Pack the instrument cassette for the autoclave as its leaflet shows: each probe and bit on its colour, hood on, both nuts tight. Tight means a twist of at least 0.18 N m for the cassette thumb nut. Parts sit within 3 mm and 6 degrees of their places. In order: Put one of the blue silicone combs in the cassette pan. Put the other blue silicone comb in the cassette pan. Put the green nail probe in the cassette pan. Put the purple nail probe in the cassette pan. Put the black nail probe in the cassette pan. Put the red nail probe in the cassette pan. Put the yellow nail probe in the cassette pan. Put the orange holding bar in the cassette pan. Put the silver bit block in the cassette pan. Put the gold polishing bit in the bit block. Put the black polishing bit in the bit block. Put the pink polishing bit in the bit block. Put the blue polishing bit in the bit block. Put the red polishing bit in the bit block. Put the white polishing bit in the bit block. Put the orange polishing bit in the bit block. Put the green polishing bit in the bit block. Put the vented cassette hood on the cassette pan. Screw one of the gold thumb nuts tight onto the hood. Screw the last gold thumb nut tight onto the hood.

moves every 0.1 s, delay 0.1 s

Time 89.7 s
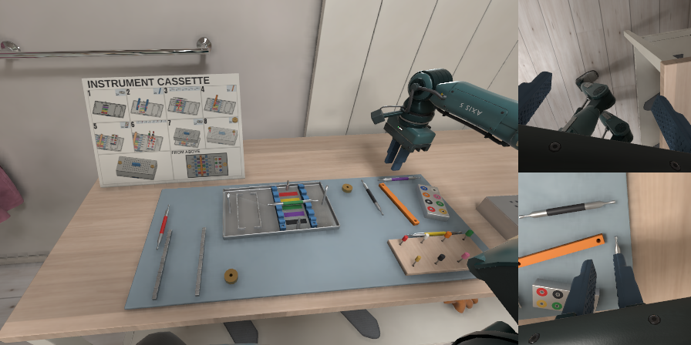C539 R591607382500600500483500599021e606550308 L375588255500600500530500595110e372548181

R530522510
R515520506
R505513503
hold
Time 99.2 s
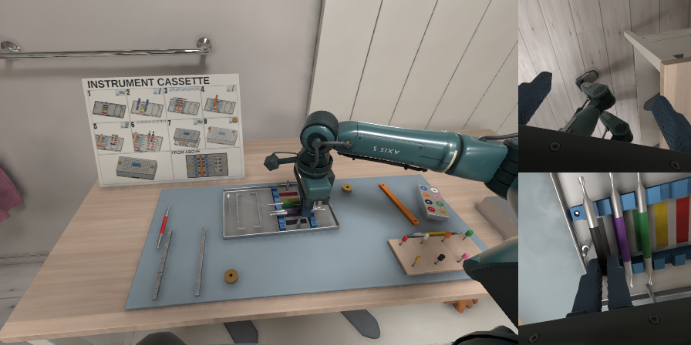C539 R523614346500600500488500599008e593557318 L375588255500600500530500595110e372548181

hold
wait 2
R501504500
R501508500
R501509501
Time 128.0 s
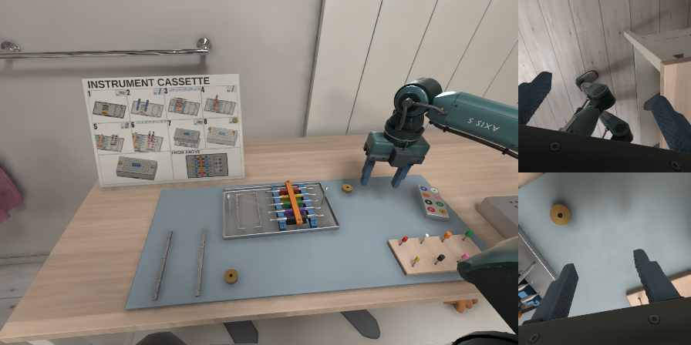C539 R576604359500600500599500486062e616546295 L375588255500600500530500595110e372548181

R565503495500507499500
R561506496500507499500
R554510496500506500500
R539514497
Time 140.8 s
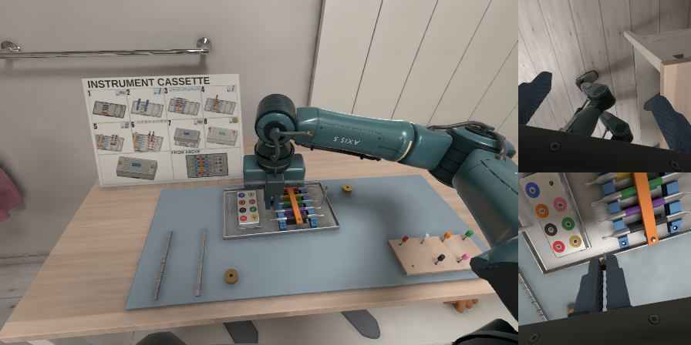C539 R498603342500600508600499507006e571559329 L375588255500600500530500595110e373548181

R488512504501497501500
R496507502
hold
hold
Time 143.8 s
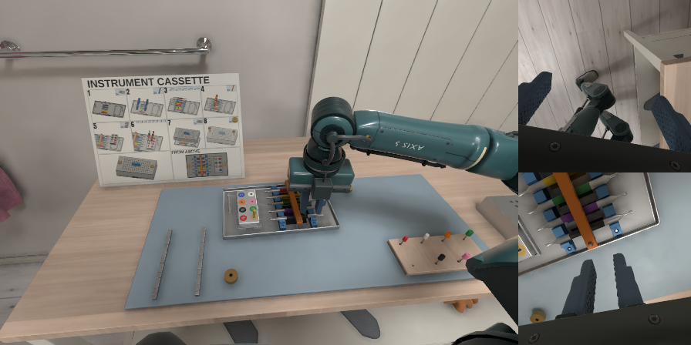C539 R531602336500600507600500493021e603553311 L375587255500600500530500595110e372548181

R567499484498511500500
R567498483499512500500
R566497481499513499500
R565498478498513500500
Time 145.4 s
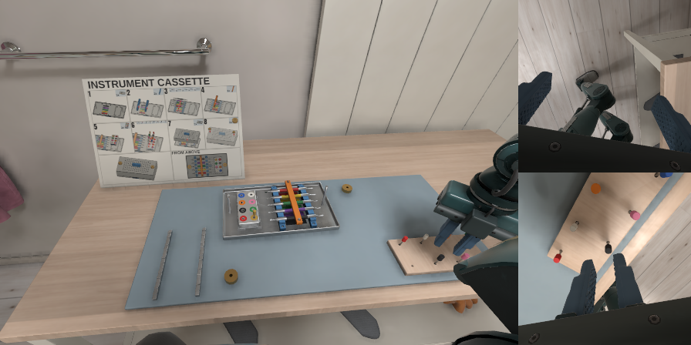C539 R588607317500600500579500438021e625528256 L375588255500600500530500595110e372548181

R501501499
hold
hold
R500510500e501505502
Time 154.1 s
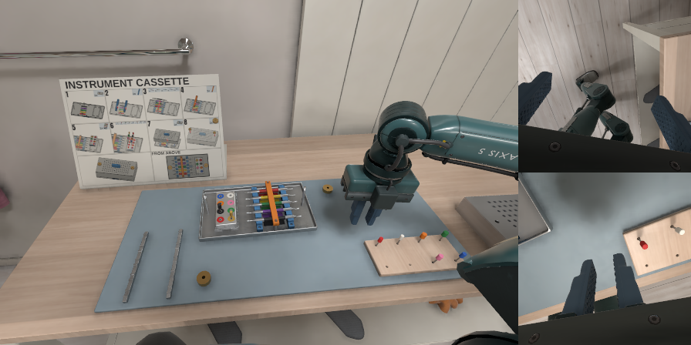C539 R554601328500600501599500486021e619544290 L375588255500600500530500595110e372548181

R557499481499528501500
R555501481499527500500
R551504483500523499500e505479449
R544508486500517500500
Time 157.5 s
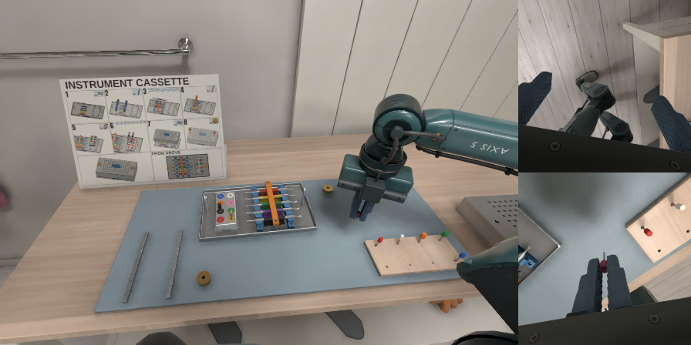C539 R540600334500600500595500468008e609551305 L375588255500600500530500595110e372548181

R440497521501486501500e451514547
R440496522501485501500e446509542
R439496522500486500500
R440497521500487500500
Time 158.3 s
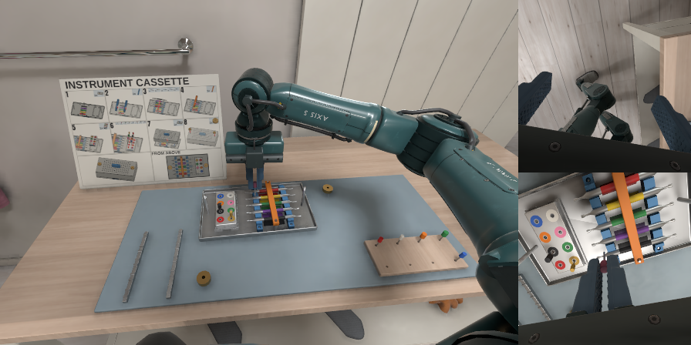C539 R488597353500600500600500506008e559555332 L375588255500600500530500595110e373548181

R467512513501494501500
R481514508501496501500
R493510504
hold
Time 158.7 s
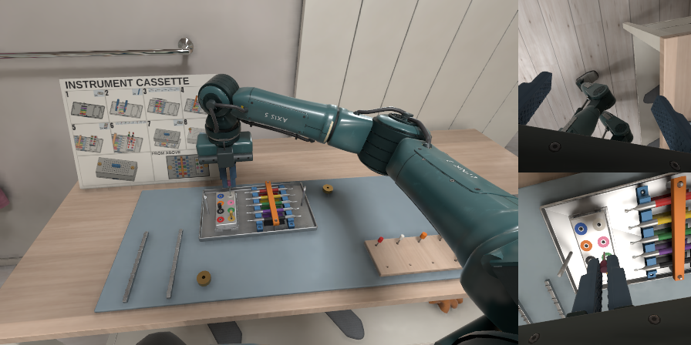C539 R478602356500600500599500513008e549557333 L375588255500600500530500595110e372548181

R500501500500500500500
hold
hold
R501511501
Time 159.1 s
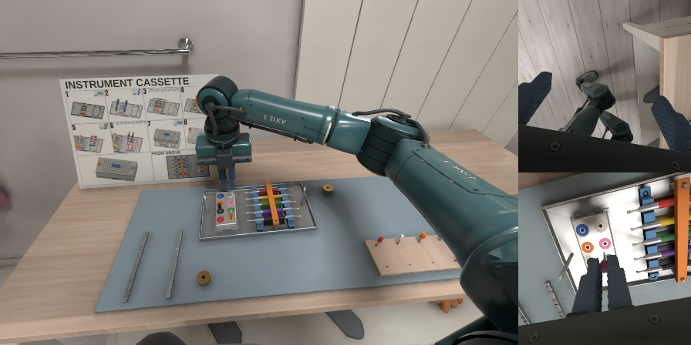C539 R478602356500600501599500513008e549557333 L375588255500600500530500595110e372548181

R501521501
R501519500
R500511500
R500512500
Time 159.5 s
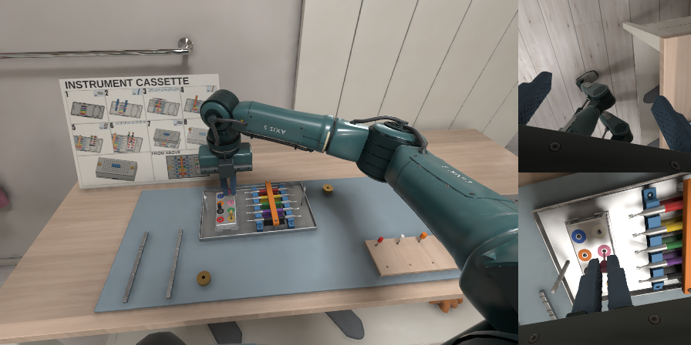C539 R478609357500600500599500513008e549560332 L375588255500600500530500595110e372548181

R500515500
R500510501
hold
R500500500
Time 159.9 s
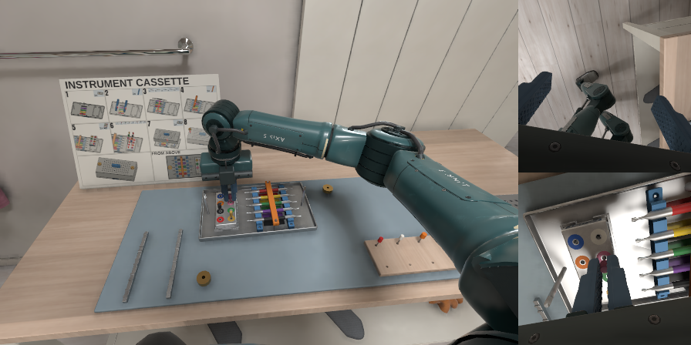C539 R478613357500600500599500513008e549562332 L375588255500600500530500595110e372548181

hold
R500500500501500500510
R500500500500500500506
hold
R500500500500500500500
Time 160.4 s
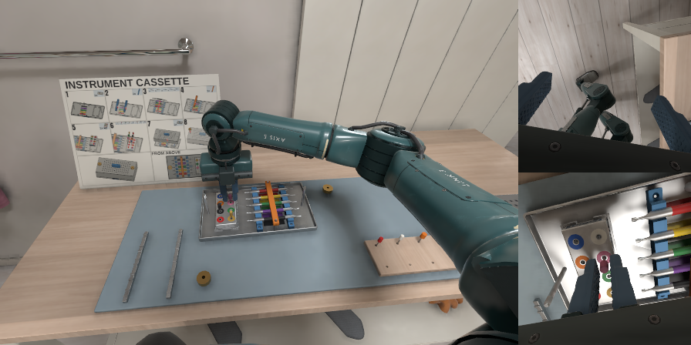C539 R478613357500600501599500513014e549562332 L375588255500600500530500595110e372548181

R500499500
R500492500
R502485499500501500506
R514480496500502500500
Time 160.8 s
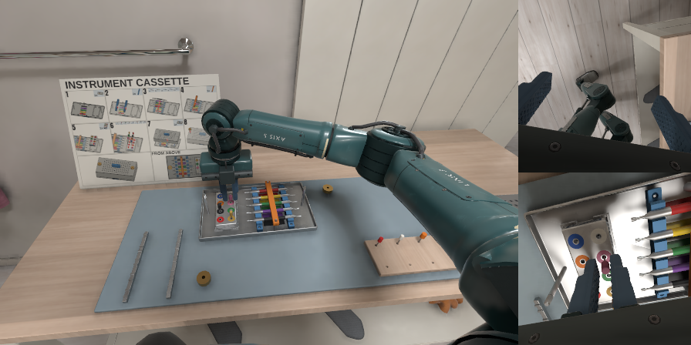C539 R478611356500600501599500512014e550560332 L375588255500600500530500595110e372548181

R529479491500504500500
R546485486500507500500
R558491482499509500500
R564496479499511500500
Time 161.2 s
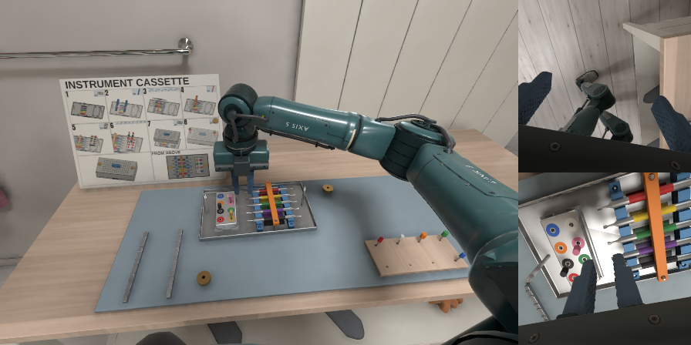C539 R493604352500600501600500504020e569558330 L375588255500600500530500595110e373548181

R565498479499512500500
R565499479499513499500
R565499479499513499500
R565499479499514500500
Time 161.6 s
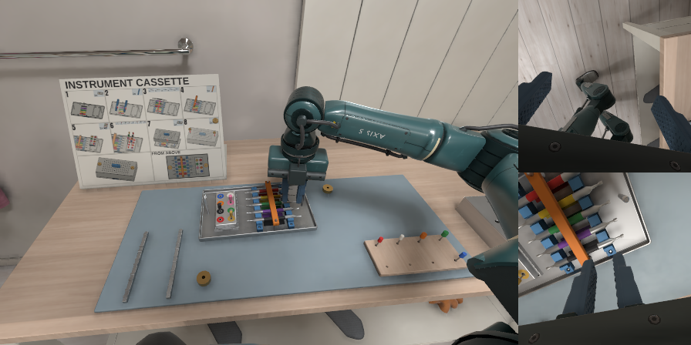C539 R521602343500600501599500486020e596556317 L375588255500600500530500595110e372548181

R565499479499514500500
R565499479499514500500
R565499479499514500500
R564498480500514499500
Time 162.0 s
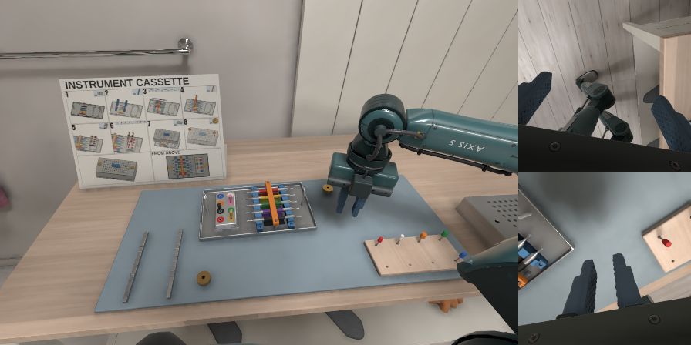C539 R550602334499600500594501465020e617545292 L375588255500600500530500595110e372548181

R564498480500513499500
R565499479499512500500e516469434
R565500480499511500500e508474439
R560502482500510500500e502479448
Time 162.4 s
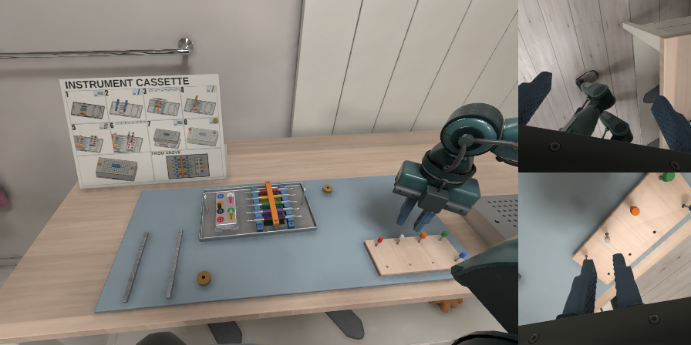C539 R578601325499600500585500448020e625531264 L375588255500600500530500595110e372548181

R553507483500508499500e499483458
R538512488500505499500e498491476
R522515493500503500500
R510510497
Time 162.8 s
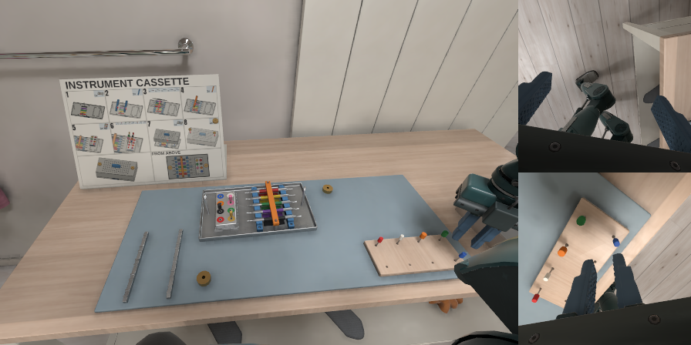C539 R598605319500600500580501439020e624527252 L375588255500600500530500595110e372548181

hold
hold
hold
hold
hold
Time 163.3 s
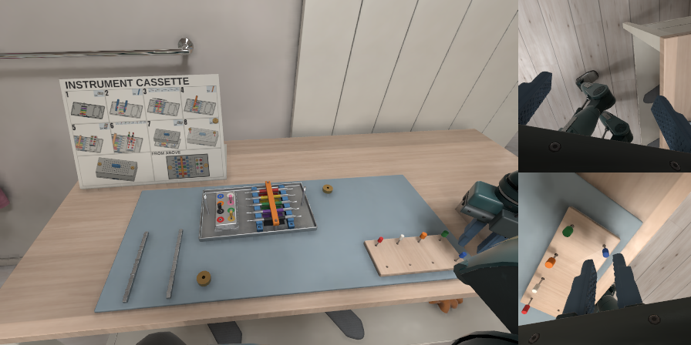C539 R600607319499600500579501439020e624527252 L375588255500600500530500595110e372548181

R499500501
hold
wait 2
R500510500
R500519499
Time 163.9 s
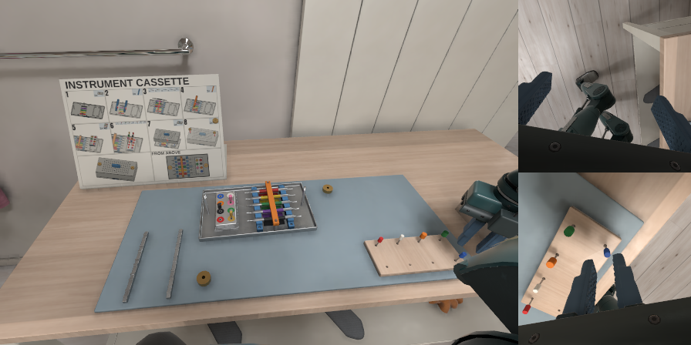C539 R599607319500600500579501439020e624527253 L375588255500600500530500595110e372548181

R500521500
R500517500500501499480
R500509500
R500503500500500500500
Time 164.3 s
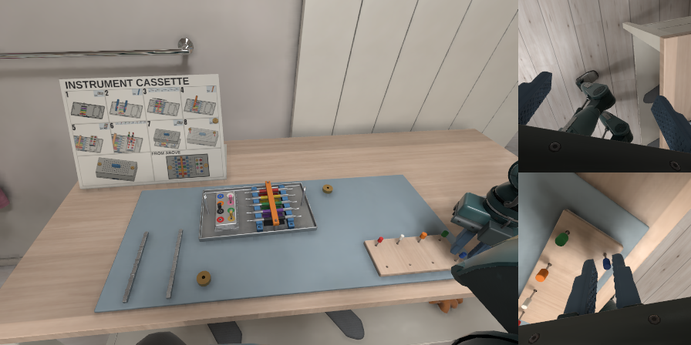C539 R599615319500600500579500438009e625528256 L375588255500600500530500595110e372548181

hold
R500499500
R500493500
R499485500
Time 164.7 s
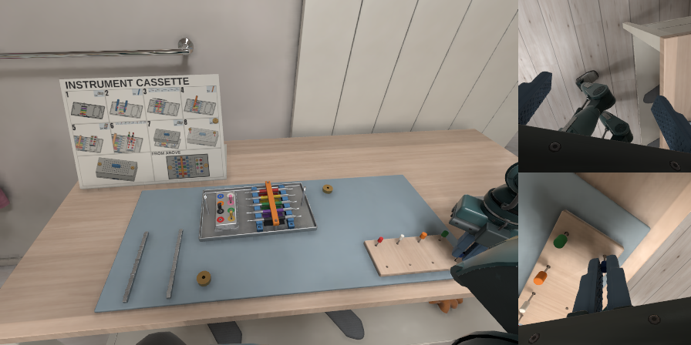C539 R599615319500600500579500438007e625527255 L375588255500600500530500595110e372548181

R491477503500498500500
R479473507500496500500
R462476513500494500500e502512520
R447483518499492500500
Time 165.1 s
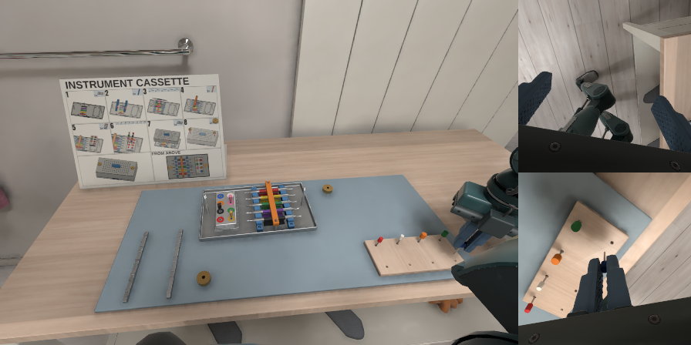C539 R593605321500600500581500442007e625529258 L375588255500600500530500595110e372548181

R440491521499491500500
R438496522500490500500
R437497521500489501500
R437497521500488501500
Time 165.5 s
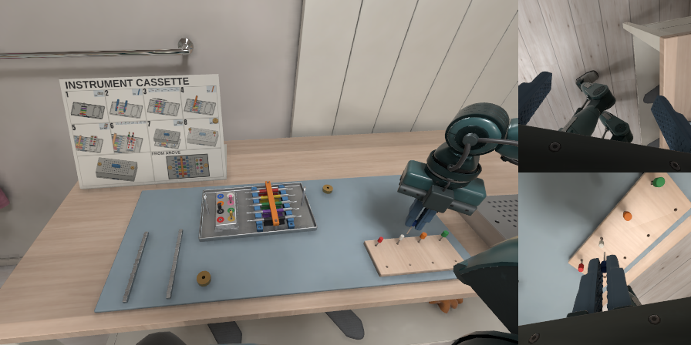C539 R567601330501600500589499454007e621540284 L375588255500600500530500595110e372548181

R438497522500488500500
R437497522501488500500
R436497522501487500500e455520555
R437497521500487500500
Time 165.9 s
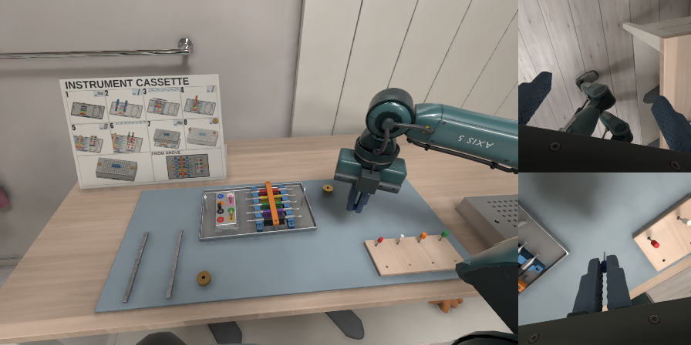C539 R539600339500600500596500471007e604553310 L375588255500600500530500595110e372548181

R437497521500487500500
R437497521501487501500
R438497522501488501500
R437497521500489501500
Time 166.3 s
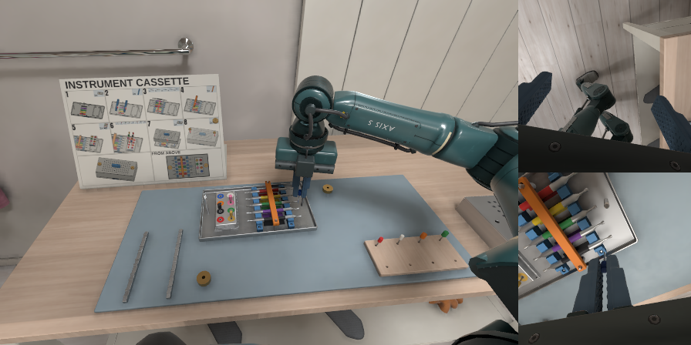C539 R512598349500600500600500490007e578556327 L375588255500600500530500595110e372548181

R437498521501490501500
R438499522501490501500
R443502520501491500500
R450506518501493501500
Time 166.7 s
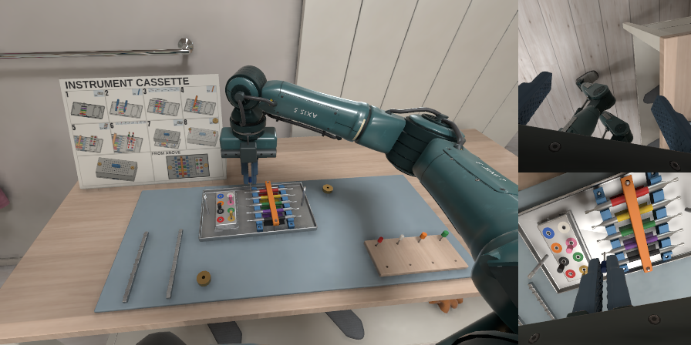C539 R485597358501600500600499506007e551555333 L375588255500600500530500595110e372548181

R464511513501495501500
R479515508501497501500
R492511504
hold
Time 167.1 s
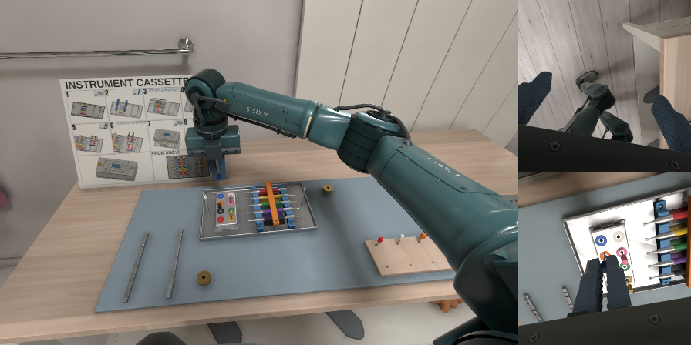C539 R471602362500600501599500512007e540556333 L375588255500600500530500595110e372548181

R500501501
hold
R500500500
hold
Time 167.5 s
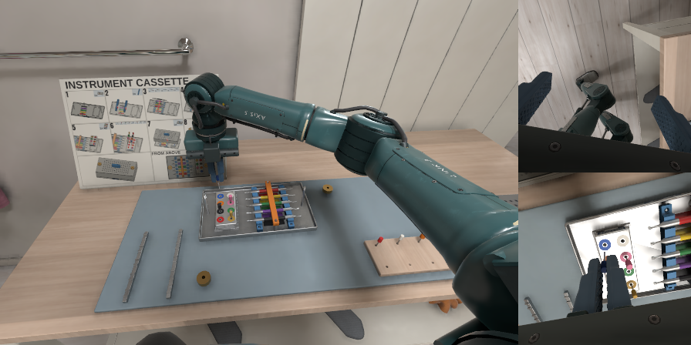C539 R471602362500600501599500512007e540556333 L375588255500600500530500595110e372548181

hold
R501500500
hold
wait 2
R500511500499500500500
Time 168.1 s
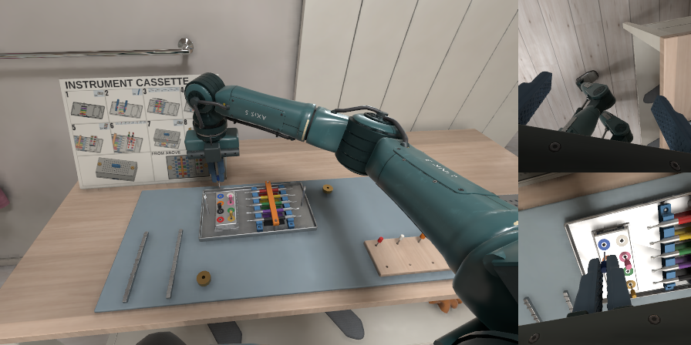C539 R471602362500600501599500512007e540556333 L375588255500600500530500595110e372548181

R500521500
R499518500
R499510500
R500511500
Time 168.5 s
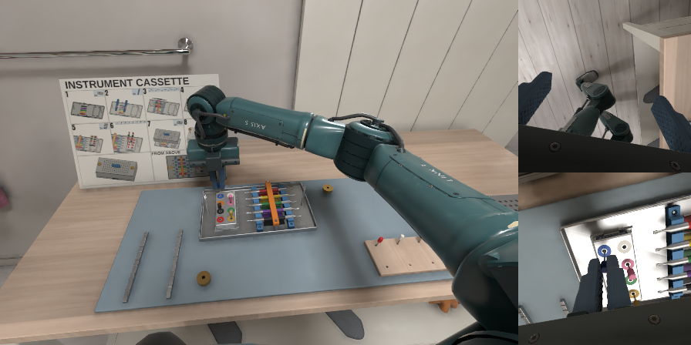C539 R471609362500600500599500512007e540559332 L375588255500600500530500595110e372548181

R501515501
R500510501
R500503500
hold
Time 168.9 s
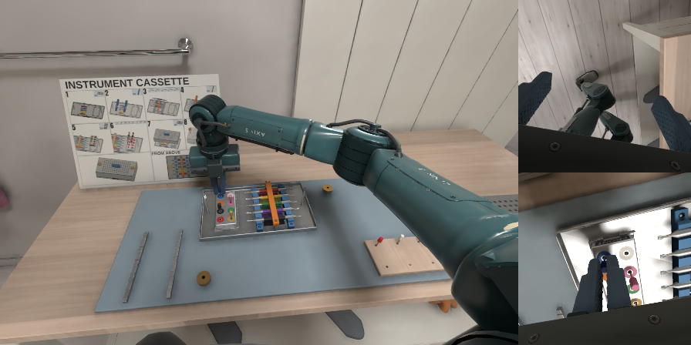C539 R471613362500600500599500512007e539561332 L375588255500600500530500595110e372548181

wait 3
R500501500
hold
hold
R500501500500499499510
R500501500500499499506
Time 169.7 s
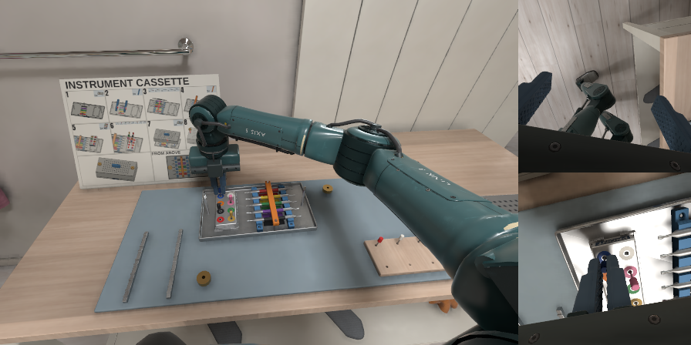C539 R471613362500600500599500513007e539561332 L375588255500600500530500595110e372548181

R500501500500500500500
hold
hold
hold
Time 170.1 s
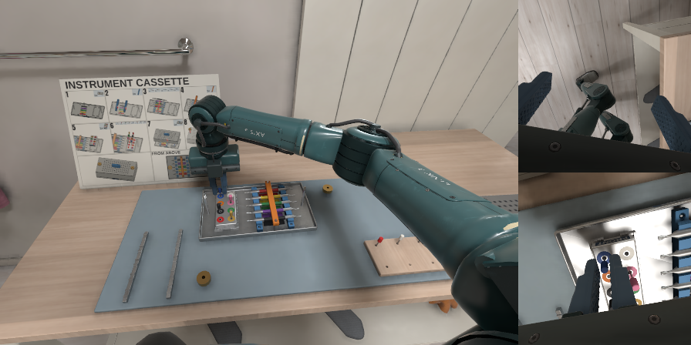C539 R471614362500600500599500513013e539561332 L375588255500600500530500595110e372548181

R500496500
R500489500
R507482497500500500507
R520479492
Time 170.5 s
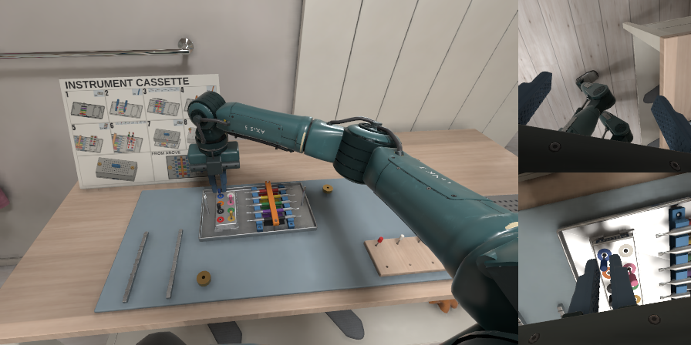C539 R472609362500600500599500513018e541559332 L375588255500600500530500595110e373548181

R536481487
R550487481
R560493477
R563496475
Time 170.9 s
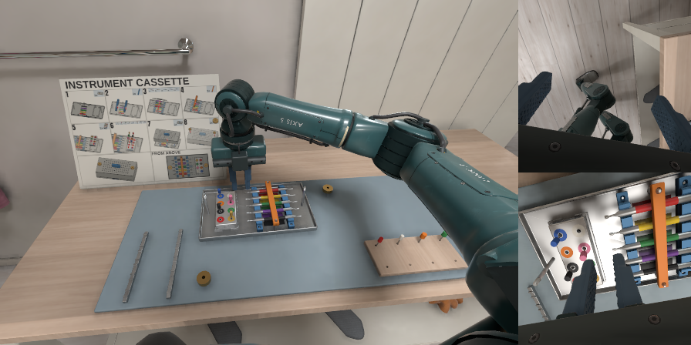C539 R492603354500600501599500513020e563558331 L375588255500600500530500595110e372548181

R563498475
R563498475
R564498475
R564499475
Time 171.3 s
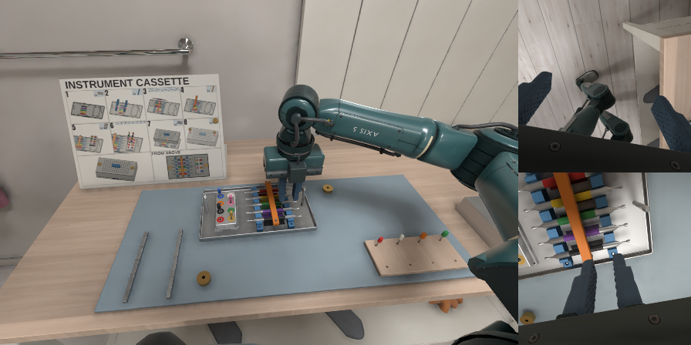C539 R520602344500600501599500512020e591556320 L375588255500600500530500595110e372548181

R563499475
R563499475
R561500476
R556504478
